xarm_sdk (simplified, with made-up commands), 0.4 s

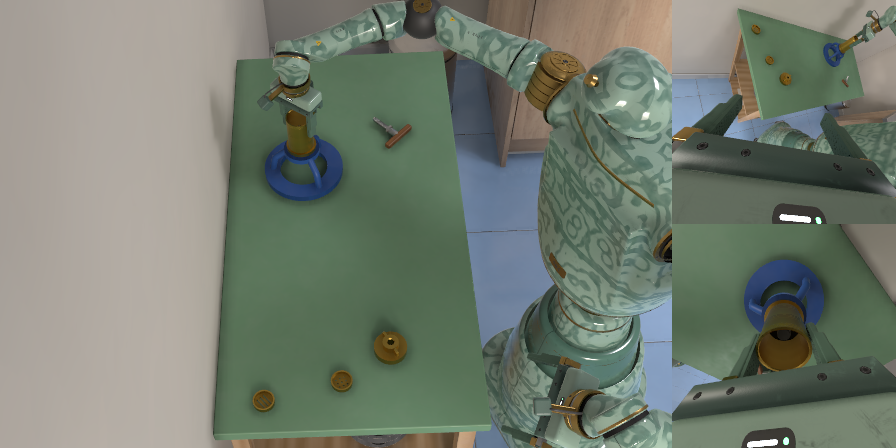R 508 -549 165, 0 0 -100, 51 -86 0, 60. L 469 328 389, 25 -70 -67, -70 -61 38, 110. Base. Camera 941 795 1698, -21 -55 -81, -92 40 -4
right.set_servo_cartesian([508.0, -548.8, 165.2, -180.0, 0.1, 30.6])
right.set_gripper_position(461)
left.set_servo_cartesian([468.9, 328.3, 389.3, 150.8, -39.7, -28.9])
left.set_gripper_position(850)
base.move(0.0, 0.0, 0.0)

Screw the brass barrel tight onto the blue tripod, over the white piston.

right.set_servo_cartesian([507.3, -548.0, 165.6, -180.0, 0.1, -23.0])
right.set_gripper_position(376)
left.set_servo_cartesian([468.6, 328.3, 389.4, 150.8, -39.7, -28.9])
base.move(0.0, 0.1, 0.0)
